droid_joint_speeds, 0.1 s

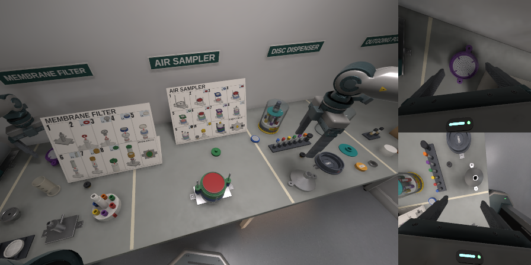R joints 108 58 -112 111 -84 80 -40, 556 -348 217, 0 0 -100, -100 -1 0, 102. L joints 90 70 -119 52 110 -67 25, 531 774 64, 0 -1 -100, 72 -69 1, 128. Torso joints 750. Base. Camera 135 10 675, 68 7 -73, 11 -99 0

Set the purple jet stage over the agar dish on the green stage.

[0.00, 0.00, 0.00, 0.00, 0.00, 0.00, 0.00, 0.20, -0.02, -0.02, 0.01, -0.04, 0.01, -0.01, -0.02, 0.00, 0.000, 0.000, 0.000, 0.00]
